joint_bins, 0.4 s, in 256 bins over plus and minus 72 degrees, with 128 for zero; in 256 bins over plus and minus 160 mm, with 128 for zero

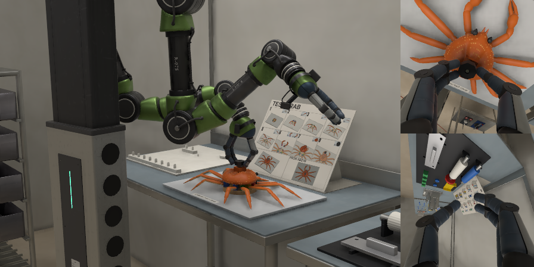R joints 62 -6 138 -40 -86 -90, 226 -643 1196, 34 -62 -71, 86 50 -3, 25, tips 0 -21 145, 12 20 147, -12 21 147. L joints -55 12 93 14 -74 156, 348 -201 992, -2 11 -99, 18 -98 -11, 30, tips 0 25 145, 12 -21 146, -12 -21 146. Torso joints 787. Base. Camera -1056 -1442 1436, 69 70 -18, 71 -70 -2

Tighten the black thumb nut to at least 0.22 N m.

128 128 128 128 128 128 50 128 128 128 128 128 128 128 128 128 128 128 128 125 128 133 16 128 113 122 128 139 124 128 138 124 128 128 128 128
